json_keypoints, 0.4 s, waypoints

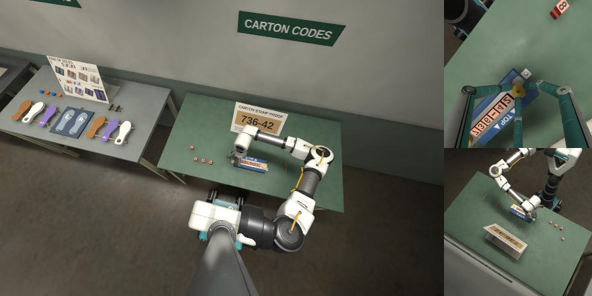R 399 -10 64, 0 0 -100, 97 24 0, 22, tips 0 -17 199, 16 8 199, -15 9 198. Base. Camera 40 8 1121, 37 10 -93, 24 -97 0
{"arm": {"points": [399.0, -10.0, 184.1, 378.2, -15.3, 64.1, 419.4, -5.2, 64.0], "thumb": [0.0, -17.4, 198.8], "index": [15.9, 8.3, 198.7], "middle": [-14.8, 9.3, 198.5]}, "base": [0.0, 0.0, 0.000]}

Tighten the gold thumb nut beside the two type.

{"arm": {"points": [399.8, -9.5, 184.1, 390.0, 1.2, 64.2, 408.3, -19.4, 64.0], "thumb": [0.0, -4.4, 194.6], "index": [-0.1, 1.4, 192.7], "middle": [-1.0, -0.6, 192.7]}}
